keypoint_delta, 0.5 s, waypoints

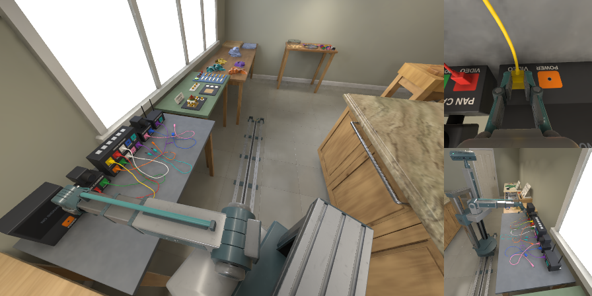R -709 751 289, -47 87 12, -24 0 -97, 20. Base. Camera 805, 0 73 69, 100 0 0

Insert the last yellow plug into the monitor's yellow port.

R499500500504500515496500486 B500500500
